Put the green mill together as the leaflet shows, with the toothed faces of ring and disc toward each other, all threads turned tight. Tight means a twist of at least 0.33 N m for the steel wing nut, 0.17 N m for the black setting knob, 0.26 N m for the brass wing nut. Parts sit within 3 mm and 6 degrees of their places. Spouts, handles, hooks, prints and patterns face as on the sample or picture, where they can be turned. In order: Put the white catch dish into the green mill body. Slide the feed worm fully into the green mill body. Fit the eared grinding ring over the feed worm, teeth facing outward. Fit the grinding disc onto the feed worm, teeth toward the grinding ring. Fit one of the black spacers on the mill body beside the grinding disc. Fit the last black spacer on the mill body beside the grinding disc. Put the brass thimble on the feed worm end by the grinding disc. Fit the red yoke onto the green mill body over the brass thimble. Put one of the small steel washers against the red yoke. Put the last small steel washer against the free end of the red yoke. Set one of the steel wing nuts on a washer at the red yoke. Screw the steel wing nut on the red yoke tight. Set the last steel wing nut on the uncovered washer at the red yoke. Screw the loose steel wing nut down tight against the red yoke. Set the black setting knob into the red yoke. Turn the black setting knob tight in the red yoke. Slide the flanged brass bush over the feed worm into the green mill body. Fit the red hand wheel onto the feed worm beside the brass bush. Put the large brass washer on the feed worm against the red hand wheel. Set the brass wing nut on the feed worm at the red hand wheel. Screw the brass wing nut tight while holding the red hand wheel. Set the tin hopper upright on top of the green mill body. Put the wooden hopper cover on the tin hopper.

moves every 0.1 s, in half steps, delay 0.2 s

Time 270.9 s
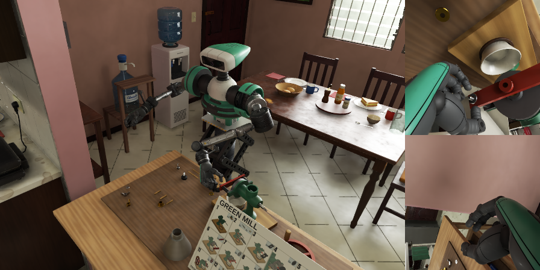C531 R401708623497504400413549505027t515526625i523567625m506568625r490540566l478539559e456707747 L530720501558500419513401509018t517476607i517430608m506456574r491460566l479460559e576659549

Ll500501501
hold
hold
hold
hold
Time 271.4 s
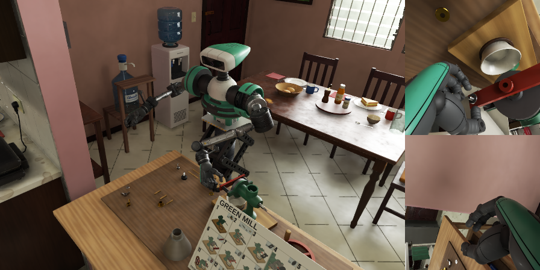C531 R401708623497504400413549505027t515526625i523567625m506568625r490540566l478539559e456707747 L530720501558500419513401509018t517476607i517430608m506456574r491460566l479461560e576659549

Rt500496501i500505502m500497498
Rt500486502i498517503m499485488
Rt500473501i495529501m499479472
Rt501468498i494531497m500482460
Rt501475496i494521495m501491468
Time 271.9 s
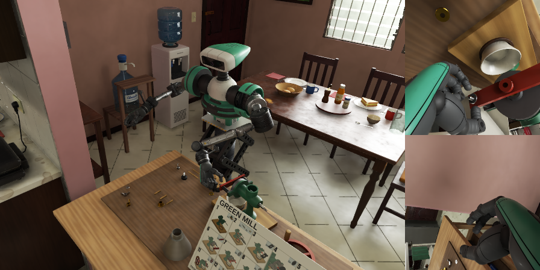C531 R401708623497504400413549505042t515512627i522585628m505553611r490540566l478539559e456707747 L530720501558500419513401509018t517476607i517430608m506456574r491460566l479461560e576659549

Rm501497480
Rm501499491
Rm500500495
hold
hold
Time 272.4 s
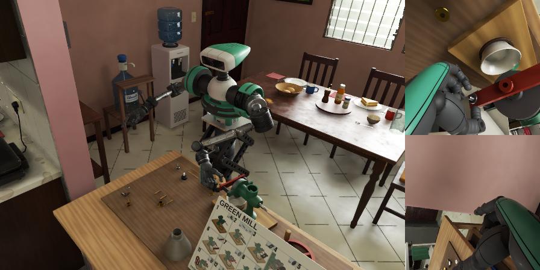C531 R401708623497504400413549505070t515488623i516602625m506544575r490540566l478539559e456707747 L530720501558500419513401509018t517476607i517430608m506456574r491460566l479461560e576659549

hold
hold
L491500514
L479500529
L472498543
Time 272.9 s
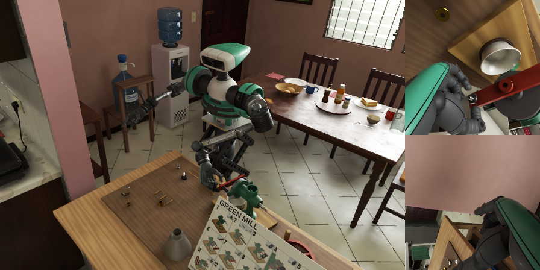C531 R401708623497504400413549505071t515488623i516602625m506544575r490540566l478539559e456707747 L529720503558500419512401509018t517476607i517430608m506456574r491460566l479461560e575659549

L474496551
L495490554
L519484555
L545474560
L559470563e552482504
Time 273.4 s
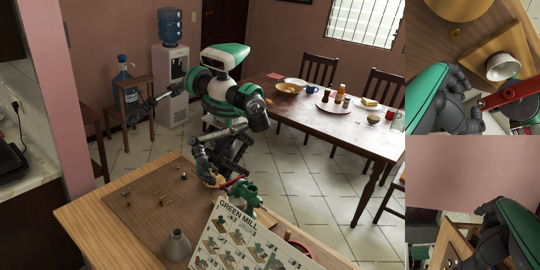C531 R400708623497504400413550505071t515488623i516602625m506544575r490540566l478539559e456707747 L528718516558500419513401509018t517476607i517430608m506456574r491460566l479461560e574658550

L565470565
L561470561
L550478550
L536482536
L519492519
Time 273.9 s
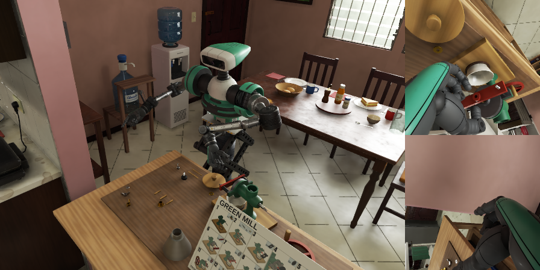C531 R401708623497504400413549505071t515488623i516603625m506544575r490540566l478539559e457707747 L542711531558500418513401509018t517476607i517430608m506456574r491460566l479461560e588656551

hold
hold
hold
hold
hold
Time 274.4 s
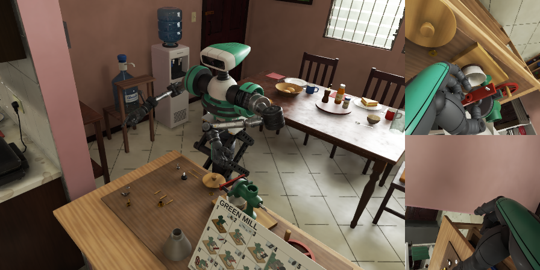C531 R400708623497504400413549505071t515488623i516603625m506544575r490540566l478539559e457707747 L543710533558500419513401509018t517476607i517430608m506456574r491460566l479461560e590656551

hold
Rt499510502i499496501
Rt499515502i499490501
Rt500516499i500489500
Rt500512493i500494499
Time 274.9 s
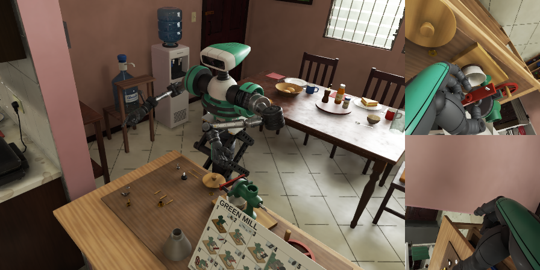C531 R401708623497504400413549505059t515496624i515596626m506544575r490540566l478539559e457706747 L543710533559500419513401509018t517476607i517430608m506456574r491460566l479461560e590656551

Rt500511487
Rt501510485i500495490
Rt501510488i500489483
Rt502512494i501490484
Ri501491491
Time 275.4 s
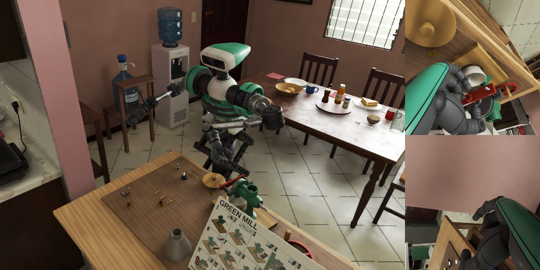C531 R401708623497504400413549505030t516517607i515580613m506544575r490540566l478539559e457706747 L543710533559500419513401509018t517476607i517430608m506456574r491460566l479461560e590656551

Rt500504499i501490497
Ri501492499
Rt500499500
hold
Rt500502500
